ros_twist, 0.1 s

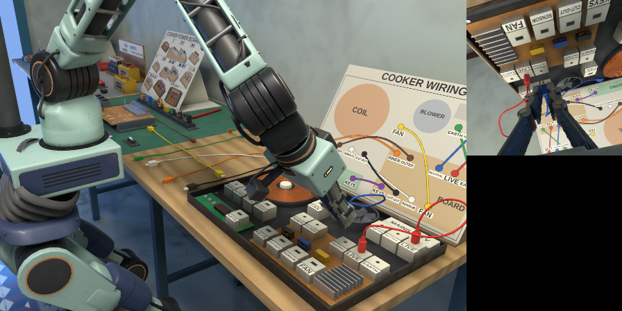R 310 -542 903, 63 0 -78, 1 100 1, 11. Base. Camera -195 -942 1257, 53 76 -38, 82 -58 0

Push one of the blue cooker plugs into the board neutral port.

twist: {linear: {x: -0.001, y: -0.002, z: -0.047}, angular: {x: -0.04, y: -0.04, z: -0.01}}
gripper: {position: 0.000}
cmd_vel: {linear: {x: 0.000, y: 0.000}, angular: {z: 0.00}}
